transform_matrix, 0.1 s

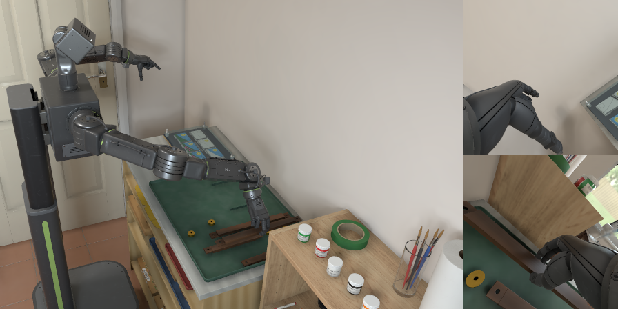R 562 -547 929, 0 0 -100, 1 -100 0, 22, tips 13 23 104, 20 57 105, 6 57 106, -8 34 48, -18 34 44. L 463 391 1156, 42 4 -91, -91 -8 -42, 60, tips 12 10 103, 13 -89 104, 6 -37 62, -8 -34 56, -18 -33 50. Base. Camera -126 -1619 2000, 39 76 -52, 90 -43 6
right matrix: 1.000 0.013 0.001 0.562 0.013 -1.000 -0.001 -0.547 0.001 0.001 -1.000 0.929; gripper: 0.022; thumb: 0.013 0.023 0.104; index: 0.020 0.057 0.105; middle: 0.006 0.057 0.106; ring: -0.008 0.034 0.048; little: -0.018 0.034 0.044
left matrix: 0.088 -0.905 0.415 0.463 -0.996 -0.079 0.037 0.391 -0.001 -0.417 -0.909 1.156; gripper: 0.060; thumb: 0.012 0.010 0.103; index: 0.013 -0.089 0.104; middle: 0.006 -0.037 0.062; ring: -0.008 -0.034 0.056; little: -0.018 -0.033 0.050
base: 0.000 0.000 0.000

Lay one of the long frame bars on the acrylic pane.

right matrix: 1.000 0.012 -0.001 0.563 0.012 -1.000 0.000 -0.547 -0.001 0.000 -1.000 0.932; gripper: 0.007; thumb: 0.014 0.035 0.101; index: 0.020 0.051 0.104; middle: 0.005 0.051 0.103
left matrix: 0.087 -0.906 0.415 0.463 -0.996 -0.079 0.037 0.391 -0.001 -0.417 -0.909 1.156; ring: -0.008 -0.033 0.055
